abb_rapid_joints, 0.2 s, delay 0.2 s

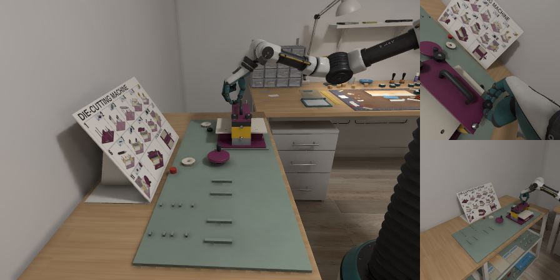R joints 36 51 69 42 -72 1, 522 -626 141, 0 0 -100, 95 -32 0, 16, tips 12 30 124, 23 61 125, 6 61 125, -10 40 59, -21 39 53. Torso joints 347. Base. Camera 1035 250 455, -37 -82 -44, -90 43 -4
MoveAbsJ [35.6,50.7,69.0,42.0,-71.9,1.3], vmax, fine, tool0;
g_MoveTo 15.9;
Set_thumb [11.8,30.4,123.6];
Set_index [23.0,61.2,124.5];
Set_middle [6.2,61.3,124.9];
Set_ring [-9.9,40.0,59.2];
Set_little [-20.9,39.4,53.5];
Set_torso [347.2];
Set_base [0.0,0.0,0.0];

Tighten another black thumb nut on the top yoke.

MoveAbsJ [35.0,48.7,71.0,32.8,-73.4,14.1], vmax, fine, tool0;
g_MoveTo 1.2;
Set_thumb [21.8,65.4,107.6];
Set_index [20.6,45.0,118.0];
Set_middle [5.1,43.0,115.9];
Set_ring [-10.0,40.9,56.5];
Set_little [-21.0,40.6,51.8];
Set_base [0.0,0.1,0.0];
